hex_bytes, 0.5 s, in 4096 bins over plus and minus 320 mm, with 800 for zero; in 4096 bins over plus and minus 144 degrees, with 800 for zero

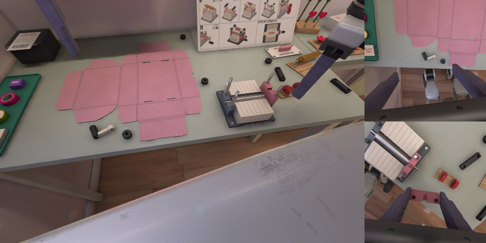R 325 288 301, 3 100 0, 75 -2 66, 65. L -244 142 214, 0 100 0, 94 0 33, 128. Base. Head -19 57. Camera 387, 0 84 54, 100 0 0

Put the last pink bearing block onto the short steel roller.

9E05B46C38018035E8910800800800800800800000800800800800800
